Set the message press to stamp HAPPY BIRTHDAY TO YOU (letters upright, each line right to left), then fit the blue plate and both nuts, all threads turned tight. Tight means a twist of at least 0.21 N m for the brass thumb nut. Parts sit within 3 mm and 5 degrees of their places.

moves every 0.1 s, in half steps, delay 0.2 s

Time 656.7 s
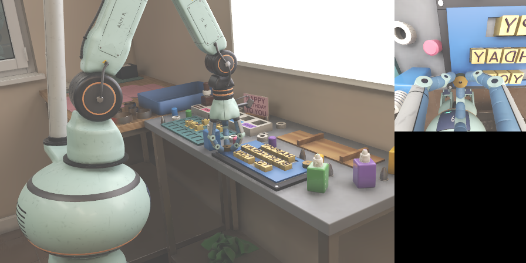C518 R509606543500600500474500403022t500481646i517510645m483510646e468468528

Rt500498500i502500500m498501500
R500498500500472500500t500496500i504502500m497502500
R500498500500412500500
R500500500500392500500i502501500
R500500500500390500500t500498500i501501500m498501500
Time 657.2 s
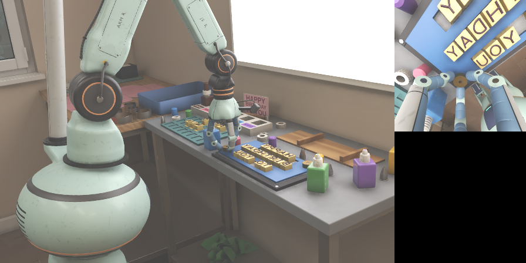C518 R510606543500600500442500419029t500478646i520511646m481511646e468468528

R500500500500392500500m498501500
R500500500500392500500i501501501m498501500
R500500500500390500500t500499501i501501501
R500500500500390500500
R500500500500390500500m499500500
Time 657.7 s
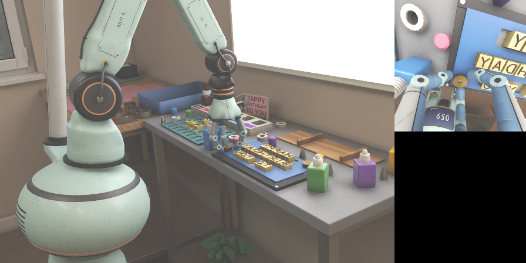C518 R510606543500600500539500408034t500475646i522512646m478513646e468468528

R500500498500392500500
R500500498500392500500
R500500500500392500500
R500500502500390500500
R500500500500390500500
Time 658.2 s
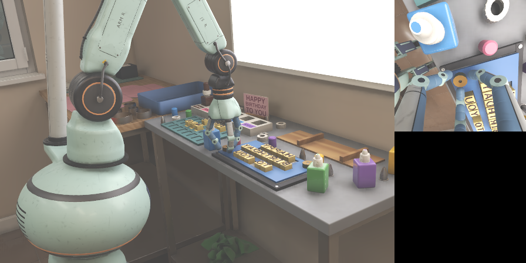C518 R509606543500600500599500486036t500474647i522513647m478513646e467468528

R500500500500390500500
R500500500500390500500
R500500500500390500500
R500500500500392500500
R500500500498392500500
